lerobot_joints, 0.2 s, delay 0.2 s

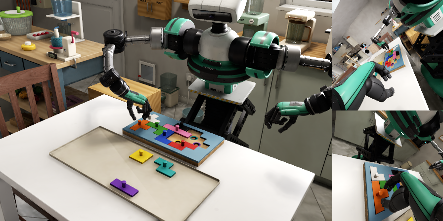R joints 98 58 -96 101 127 -83 -103, 417 -180 71, 0 9 -100, -74 66 7, 26, tips 15 26 125, 24 67 126, 7 68 125, -10 40 66, -21 39 59. L joints 107 114 -96 116 141 -80 -83, 322 363 161, 4 -28 -96, -18 94 -29, 26, tips 15 -26 124, 24 -67 125, 6 -67 126, -9 -40 66, -21 -39 59. Torso joints 173. Base. Camera 1394 571 737, -75 -47 -46, -55 84 3
{"right_j1.pos": 97.7, "right_j2.pos": 58.5, "right_j3.pos": -96.2, "right_j4.pos": 100.8, "right_j5.pos": 126.9, "right_j6.pos": -83.3, "right_j7.pos": -102.7, "right_grip.pos": 27, "right_thumb_x.pos": 15.2, "right_thumb_y.pos": 26.0, "right_thumb_z.pos": 124.6, "right_index_x.pos": 23.9, "right_index_y.pos": 66.8, "right_index_z.pos": 125.7, "right_middle_x.pos": 6.7, "right_middle_y.pos": 67.9, "right_middle_z.pos": 125.5, "right_ring_x.pos": -10.0, "right_ring_y.pos": 40.4, "right_ring_z.pos": 65.6, "right_little_x.pos": -21.0, "right_little_y.pos": 39.2, "right_little_z.pos": 59.2, "left_j1.pos": 107.5, "left_j2.pos": 113.9, "left_j3.pos": -96.2, "left_j4.pos": 115.6, "left_j5.pos": 140.6, "left_j6.pos": -80.0, "left_j7.pos": -82.5, "left_grip.pos": 27, "left_thumb_x.pos": 15.1, "left_thumb_y.pos": -26.4, "left_thumb_z.pos": 124.4, "left_index_x.pos": 23.5, "left_index_y.pos": -67.2, "left_index_z.pos": 125.2, "left_middle_x.pos": 6.4, "left_middle_y.pos": -67.2, "left_middle_z.pos": 125.6, "left_ring_x.pos": -9.5, "left_ring_y.pos": -40.4, "left_ring_z.pos": 65.6, "left_little_x.pos": -21.3, "left_little_y.pos": -38.7, "left_little_z.pos": 59.3, "t1.pos": 173.2, "forward.pos": 0.0, "left.pos": 0.0, "turn_left.pos": 0.0}

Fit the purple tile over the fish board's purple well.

{"right_j1.pos": 100.7, "right_j2.pos": 51.6, "right_j3.pos": -96.7, "right_j4.pos": 92.4, "right_j5.pos": 128.2, "right_j6.pos": -69.0, "right_j7.pos": -81.6, "right_grip.pos": 28, "right_thumb_x.pos": 15.3, "right_thumb_y.pos": 26.1, "right_thumb_z.pos": 124.6, "right_index_x.pos": 23.9, "right_index_y.pos": 67.0, "right_index_z.pos": 125.8, "right_middle_x.pos": 6.6, "right_middle_y.pos": 68.3, "right_middle_z.pos": 125.4, "right_ring_x.pos": -10.0, "right_ring_y.pos": 40.4, "right_ring_z.pos": 65.5, "right_little_x.pos": -21.4, "right_little_y.pos": 39.3, "right_little_z.pos": 58.7, "left_j1.pos": 107.5, "left_j2.pos": 113.9, "left_j3.pos": -96.2, "left_j4.pos": 115.6, "left_j5.pos": 140.6, "left_j6.pos": -80.0, "left_j7.pos": -82.5, "left_grip.pos": 27, "left_thumb_x.pos": 15.2, "left_thumb_y.pos": -27.0, "left_thumb_z.pos": 124.5, "left_index_x.pos": 23.5, "left_index_y.pos": -67.3, "left_index_z.pos": 125.2, "left_middle_x.pos": 6.4, "left_middle_y.pos": -67.3, "left_middle_z.pos": 125.6, "left_ring_x.pos": -9.5, "left_ring_y.pos": -40.5, "left_ring_z.pos": 65.8, "left_little_x.pos": -21.1, "left_little_y.pos": -38.6, "left_little_z.pos": 59.3, "t1.pos": 173.2, "forward.pos": 0.1, "left.pos": 0.1, "turn_left.pos": 0.0}
